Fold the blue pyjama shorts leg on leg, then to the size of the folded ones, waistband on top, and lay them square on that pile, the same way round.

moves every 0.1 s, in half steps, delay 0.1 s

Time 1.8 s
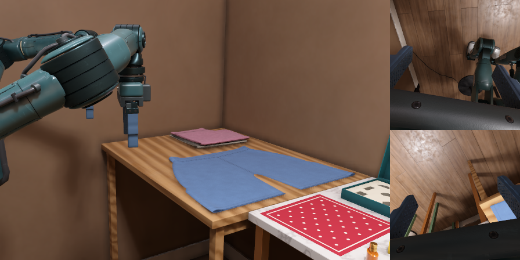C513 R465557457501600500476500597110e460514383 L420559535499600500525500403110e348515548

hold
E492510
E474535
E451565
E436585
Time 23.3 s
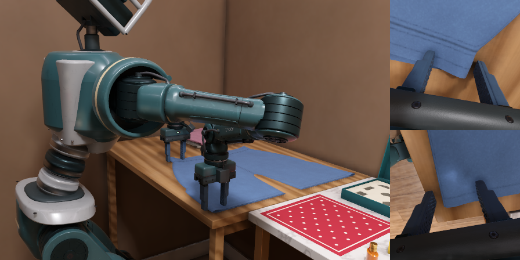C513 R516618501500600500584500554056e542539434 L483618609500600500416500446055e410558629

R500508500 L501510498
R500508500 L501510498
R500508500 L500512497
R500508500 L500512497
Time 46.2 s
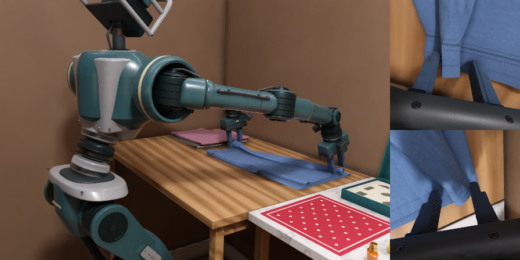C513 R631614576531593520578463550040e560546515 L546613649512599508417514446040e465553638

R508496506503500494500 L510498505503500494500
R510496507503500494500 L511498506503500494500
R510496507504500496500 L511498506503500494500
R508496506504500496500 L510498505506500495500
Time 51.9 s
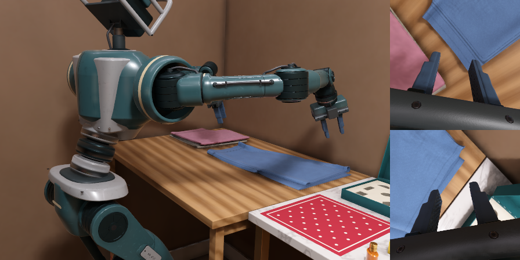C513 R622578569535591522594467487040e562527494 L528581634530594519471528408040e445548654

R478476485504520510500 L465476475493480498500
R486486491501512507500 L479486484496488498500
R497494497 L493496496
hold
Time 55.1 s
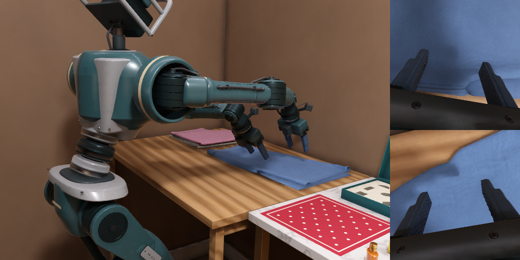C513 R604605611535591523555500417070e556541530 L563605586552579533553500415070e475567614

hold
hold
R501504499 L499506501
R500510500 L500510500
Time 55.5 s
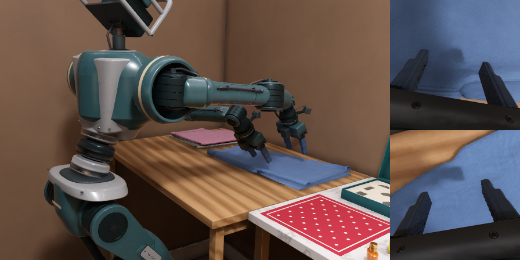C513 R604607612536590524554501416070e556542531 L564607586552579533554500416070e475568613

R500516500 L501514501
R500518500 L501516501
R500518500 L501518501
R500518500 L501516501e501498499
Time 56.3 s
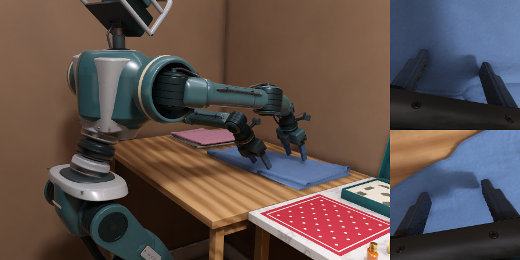C513 R604614611536590524554500416070e555546532 L565614586552579533554500416070e475569612

R500506500 L500506500
hold
hold
hold
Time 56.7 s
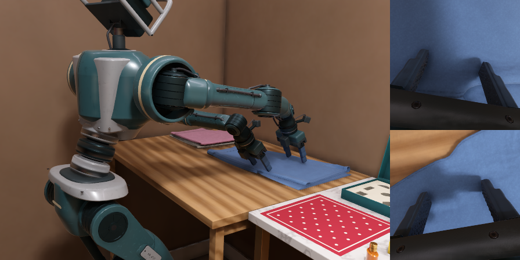C513 R604615612536590524554500416070e554546532 L565615586552579533554500416070e474570612

R500502500 L500502500
R500504500 L500506500
R500506500 L500508500
R500508500 L500506500
hold
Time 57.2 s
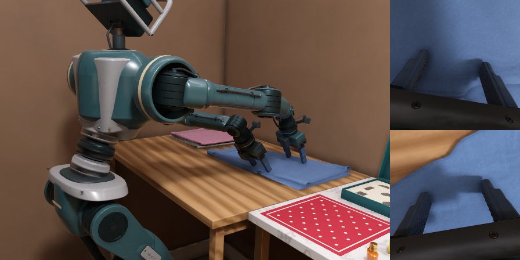C513 R604616612536590524554500416070e554547532 L565616586552579533554500416070e474570611

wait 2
L500504500
R500502500 L500506500
R500504500
R500506500 L500508500
hold
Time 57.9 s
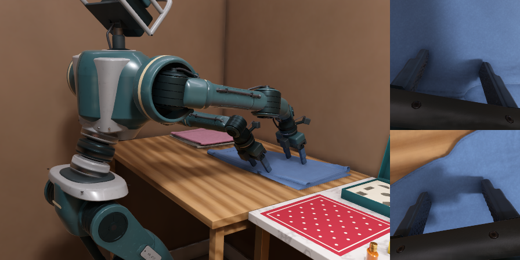C513 R604617612536590524554500416070e554547533 L565616586552578533554500416070e474570611

hold
R500504500499500501490 L500508500499500501490
R500506500499500501490 L500508500499500501490
R501506501500500500490 L500508500499500501490
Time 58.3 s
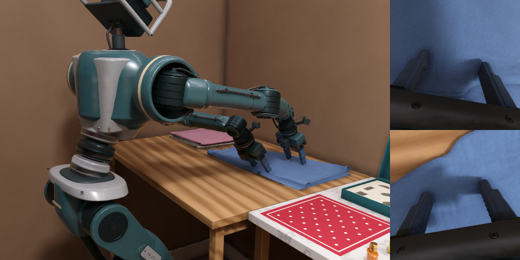C513 R604617612536591523554500416060e554547533 L565616586553578533554499416061e474570611

R501504501 L500508500500500503494
hold
hold
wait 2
R500504500501500501490 L500508500499500501490
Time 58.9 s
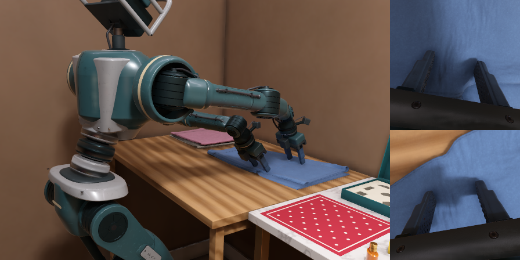C513 R604617612536590523554500416056e554547533 L565616586552579533554500416055e474570611

R500504500501500501490 L500508500499500501490
R501504501500500500490 L500508503500500500494
hold
hold
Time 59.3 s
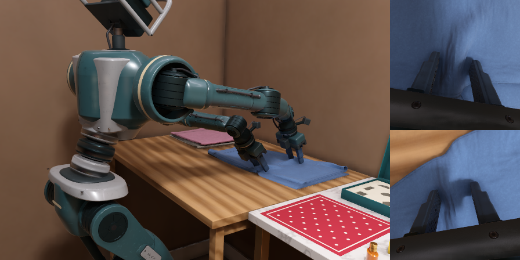C513 R604617612536590523554500416041e554547533 L565616586553578533554500416041e474570611

hold
hold
hold
R500504500501500501490 L500508500500500503490
R500504500501500501490 L499508501500500503490
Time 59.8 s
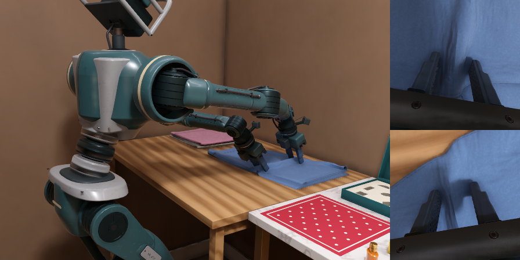C513 R604617612536590523554500416041e554547533 L565616586553578533554500416040e474570611

R501504501500500500490 L499508501499500501490
R501504501500500500496 L500508503
hold
R500504500
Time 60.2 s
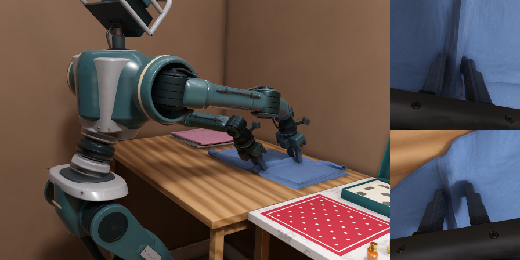C513 R604617612536590523554500416028e554547533 L565616586553578533554499416026e474570611

hold
hold
R500504500499500501490 L500508500500498503490
R500504500499500501490
R501504501501500501496
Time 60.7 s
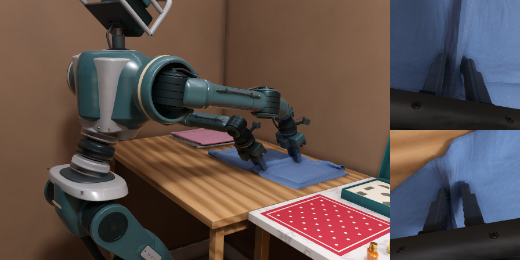C513 R604617612536591523554500416018e554547533 L565616586552579533554500416017e474570611

hold
R501504501500500500500
hold
L499508501
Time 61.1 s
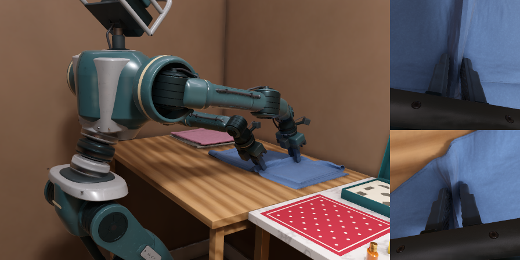C513 R604617612536591523554500416015e554548533 L565616586552579533554500416017e474570610

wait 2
R501504499500500500492 L499508501500500500492
R501504499500500500492 L499508501500500500492
R501504501500500500494 L500508500499500501494
L500508500499500501495
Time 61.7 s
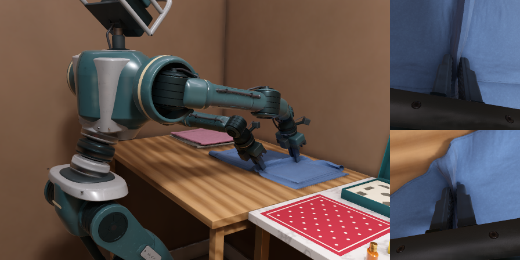C513 R604617612536590523554500416004e554548533 L565616586553578534554500416009e474570611

hold
hold
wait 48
R503504500500500500524 L499508499500502503522
hold
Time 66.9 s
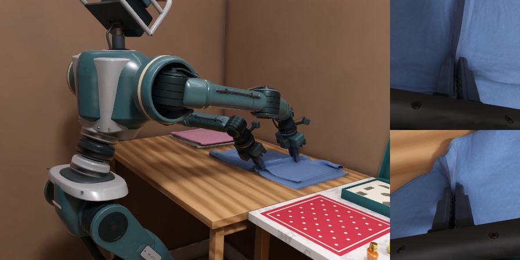C513 R604617612536590523554500416004e554548533 L565616586553578534554500416006e474570611

hold
L500508500499500501500
hold
hold
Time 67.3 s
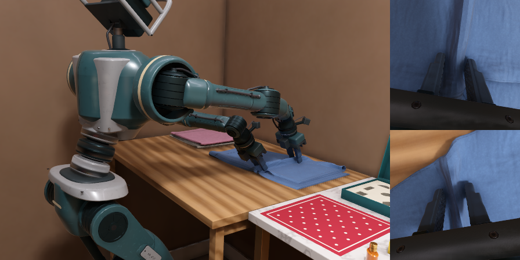C513 R604617612536590523554500416028e554548533 L565616586553578533554500416028e474570611

hold
hold
R501504499500500500522 L500508500499500501522
hold
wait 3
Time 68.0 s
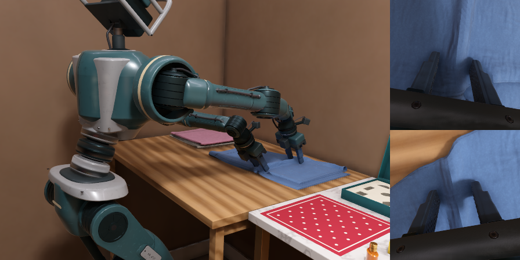C513 R604617612536590524554500416049e554548533 L565616586553578533554499416047e474570611

hold
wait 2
R501504499499500501521 L499508501500500503520
hold
hold
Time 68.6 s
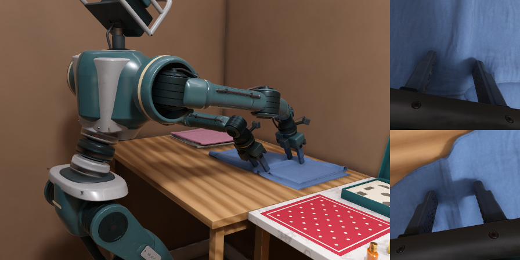C513 R604617612535591523555500416060e554547533 L565616586552578533554500416060e474570611

hold
hold
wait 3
R503508500 L500510500
R503512500 L500514500
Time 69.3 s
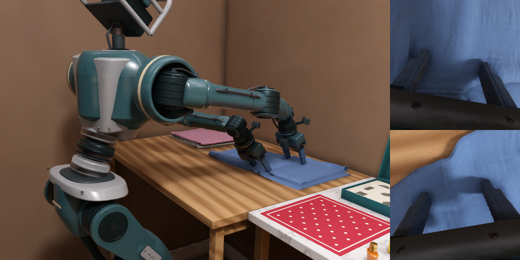C513 R604617612535591523555500416070e554548533 L565616586552578533554500416069e474570611

R503514497 L500516500
R503516497 L500518500
R501518499 L500520500
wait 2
R503518497501500501490 L500520500498500504492
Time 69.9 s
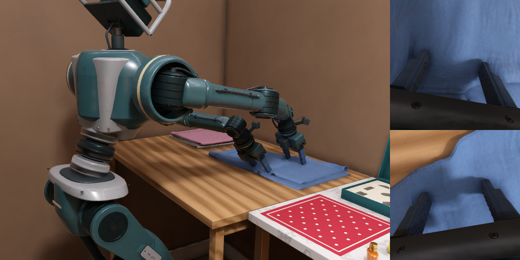C513 R603617612536590523554500416070e553548534 L565616586553578534554500416069e474571611

R503518497501500501490
R503518497500500503490
hold
R499518501500500503503
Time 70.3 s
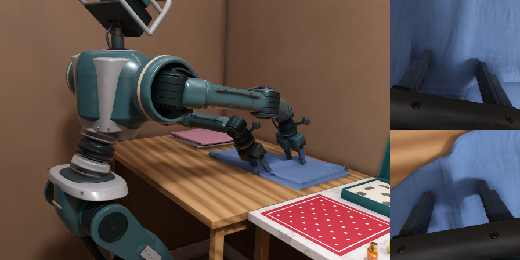C513 R604617611536590524554500416060e554548533 L565616586553578534554500416061e474571610

hold
hold
L498520504498500504503
hold
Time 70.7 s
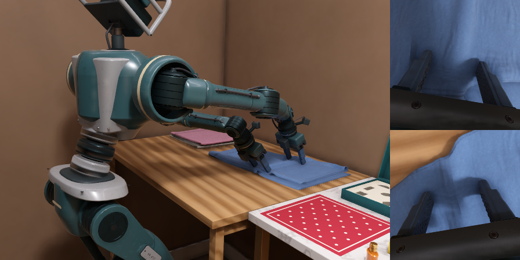C513 R604617612536590524554500416063e554548533 L565616586553578533554500416062e474571611

hold
hold
R500518500500500503490 L500520503498500504490
R500518500500500503490 L500520503498500504490
hold
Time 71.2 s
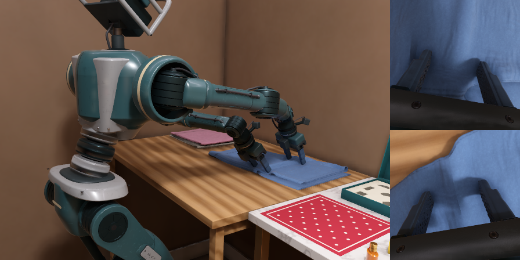C513 R604617612536590523554500416057e554548533 L565616586553578533553500415055e474571611

hold
hold
hold
R500518500500500503493 L498520504498498504493
hold
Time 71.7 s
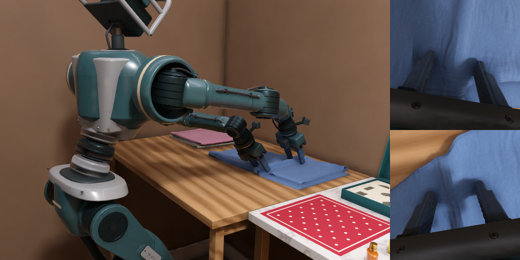C513 R604617612536590523554500416047e554548533 L565616586553578533554500416050e474571611

hold
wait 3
R503504500500500500500 L503504500500500500500
hold
R501506501500500500503
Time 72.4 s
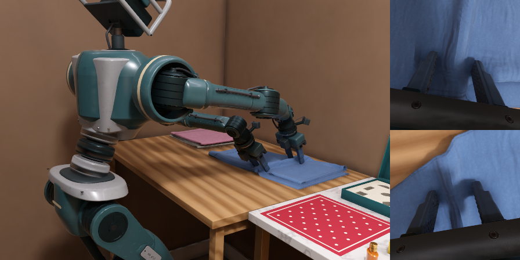C513 R604617612537590523554500416047e554548533 L565616586553578534554500416047e474571611

hold
hold
R503506500501500501497
R503506500501500501490 L501504501499500501493
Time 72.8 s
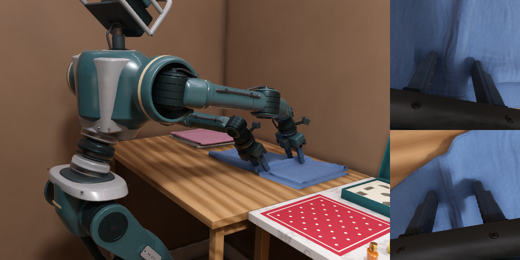C513 R604617612537590523554500416050e554548533 L565616586553578534554500416047e474571611

hold
hold
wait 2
R500506500
R500506500499500501500
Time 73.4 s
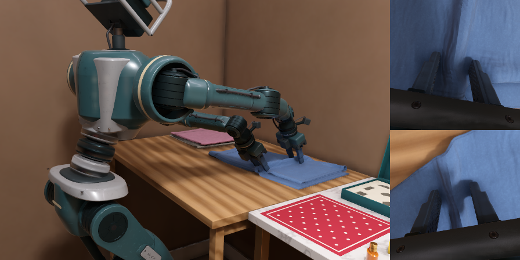C513 R604617612536590524554500416040e554548533 L565616586553578533554499416040e474570611

hold
hold
R500506500500500500493 L500506500500500500492
hold
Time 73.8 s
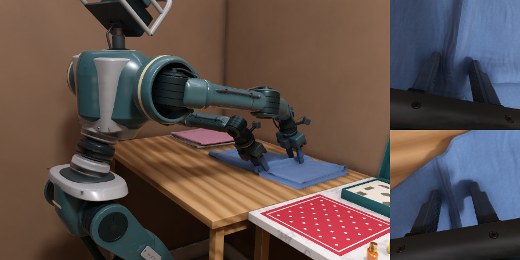C513 R604617612536590523554500416036e554548533 L565616586553578533554499416035e474571611

L500504500500500500490
hold
L499506501500500503509
hold
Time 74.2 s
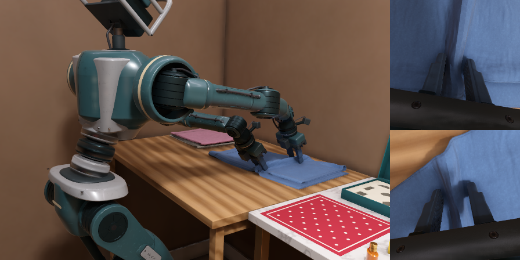C513 R604617612536590523554500416034e554548533 L565616586553578534554500416032e474571611

hold
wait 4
R500510500 L500510500
R500514500 L500514500
R500516500 L500518500
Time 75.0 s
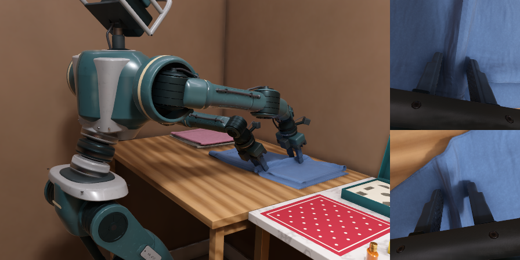C513 R604617612537590523554500416034e554548533 L565616586553578534554500416034e474571610

R500520500 L500520500
L500522500
R500520500
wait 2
R500520500500500503490 L500522500497500503490
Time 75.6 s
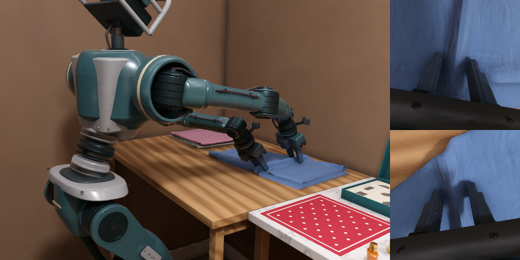C513 R604617612537590523554500416034e553548534 L565616586554577534554500416034e474571610

R500520500500500503490 L500522500497500503490
R500520500500500503490 L500522500498500504490
R500520500499500501490 L500522503498500504490
R500520500499500501490 L500522503498500504490
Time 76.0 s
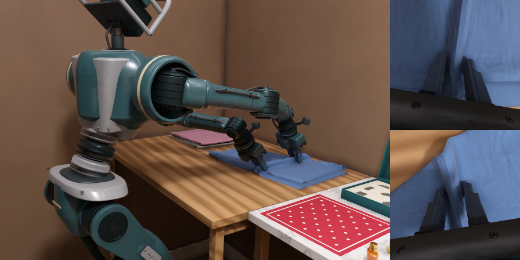C513 R604617612537590524554500416023e554548533 L565616586554577534554499416025e474571610

R500520500499500501492 L498522504498500504491
R501520499500500503492 L498522504498500504492
R501520499498500504494 L497522503497500506495
R501520499497500503494 L499522501497500506495
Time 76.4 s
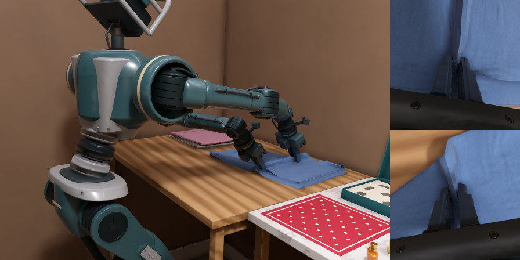C513 R604617612537590524554500416011e554548533 L565616586554577534554499416010e474571610

R501520499499500501495
R503520497499500501495
hold
hold
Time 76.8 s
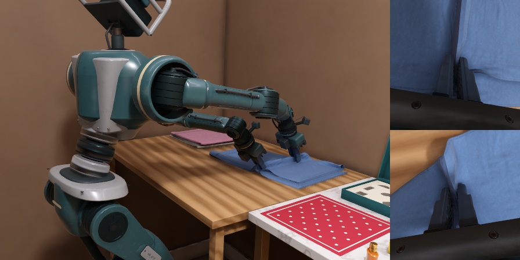C513 R604617612537590524554500416009e553548534 L565616586554577534554499416007e474571610

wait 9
R502510496 L500512500
R502500496 L499502501497500506500
R503490497500500503500 L499492501
R503480500 L497482503498500504500
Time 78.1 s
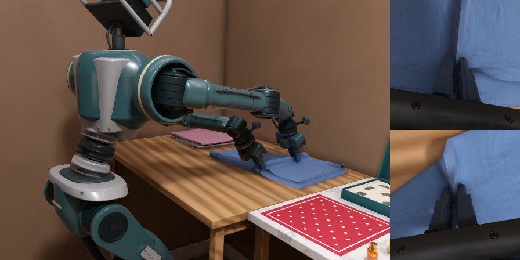C513 R604617612536590523554500416009e554547533 L565615586553578533554500416007e474571611

R500474503501500501500 L496474504501500504500
R497470506504500502500 L497470506503500503500
R497468506506500503500 L497470506504500502500
R496468507507500502500 L494470505506500503500
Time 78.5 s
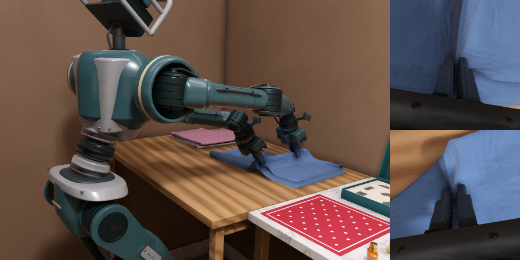C513 R604611612534590525554503416009e555544531 L565610587551579534554502416006e475568612

R497470508506500500500 L494470508
R497468508506502500500 L496470507503500503500
R497468508507500502500 L496470507506500503500e505478509
R497470506507500502500 L496468507506500503500
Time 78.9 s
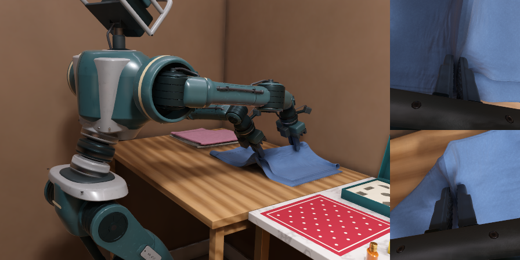C513 R603604614534590529554507416009e557541529 L563603589549579537554506416006e476564614

R497470506507500502500 L496470507506500503500
R496468507 L496470507
R494468508504500502500 L494468505504502502500
R495470510507500502500 L494468508506500503500
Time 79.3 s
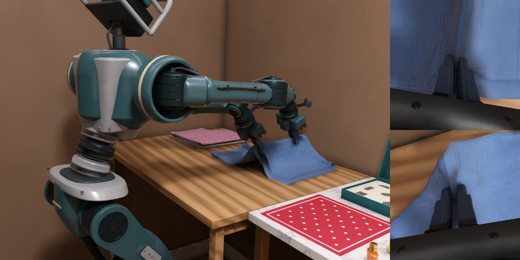C513 R602598615533589532554511416009e557539528 L563597590548578540554509416006e477562615

R497470508507500502500 L496470507506500503500
R497472506507500502500 L497472506
R497482503 L496482504501500501500
L499494501501500501500
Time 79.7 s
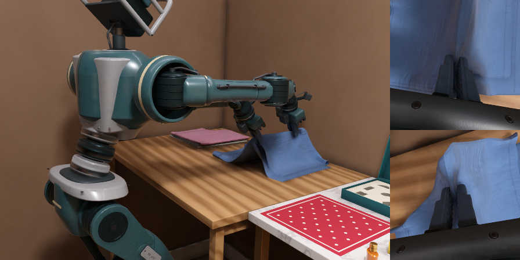C513 R601591617531587537553516417009e558536526 L561590592547577542554513417006e478558616

hold
hold
hold
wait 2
R497488508503502500500 L494488508501500501500
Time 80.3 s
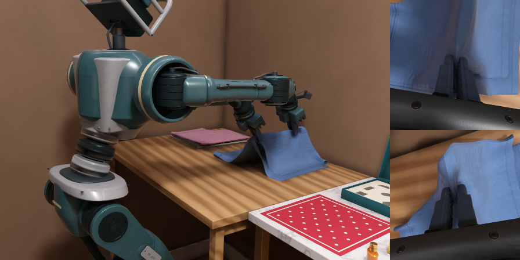C513 R601591617531587537553516417009e558536526 L561590592547577543553514417006e478558616

R491476517507502502500 L490476515506500503500
R488468519507500502500 L487470518506500503500
R488468517507500502500 L487470515506500503500
R488470517508502503500 L487470518506500503500
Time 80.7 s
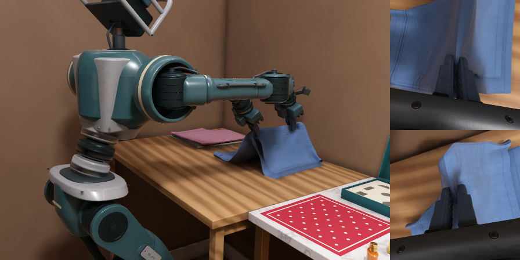C513 R598585621530586541553521417009e558534527 L559584596545577546553518417006e477555619

R490472518510502502500 L488470517506502503500
R490472518508502500500 L490470518506500503500
R490470518507500502500 L488472517507500504500
R490470518508500503500 L487472518506500503500e498478516
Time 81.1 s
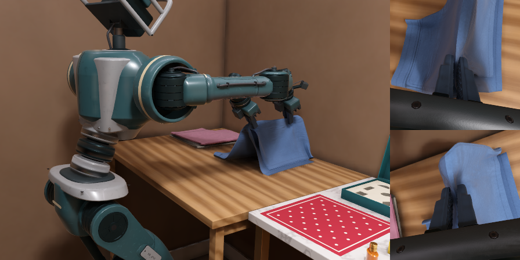C513 R596579625530584546551526418009e557533527 L557578600544576549552523418006e477552621

R490470518508502503500 L487470518506500503500
R487470518507502502500 L488470517506500503500
R488472517508500500500 L488470517506500503500
R490472518508500500500 L487472518506500503500
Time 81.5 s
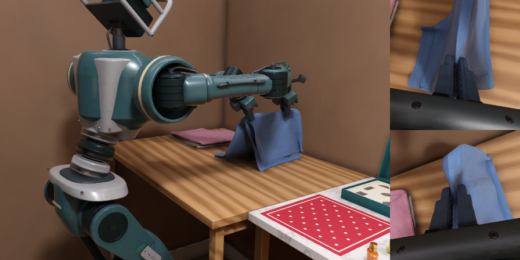C513 R594573628529582550550531419008e557531528 L554572603542575551552527419006e476549624

R490470518507502502500 L488470517507500502500
R488470519507502502500 L488470517507500502500
R490472518508502503500 L488470517506502503500
R490472518510500502500 L488470517507500504500
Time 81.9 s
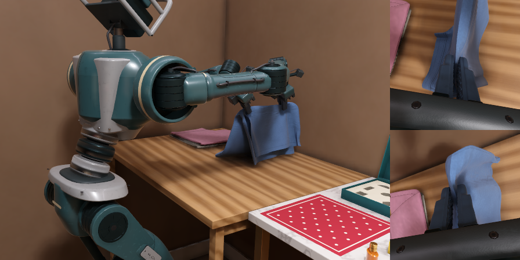C513 R591567632528580554549536421008e556529530 L552566607542573555551531420006e476546626

R490470518508500500500 L488472517507500504500
R488470517507502502500 L488472517506500503500e494470514
R490470518508502503500 L487470518506500503500e490454521
R490470518510502502500e497490506 L487470518506500503500e491452520
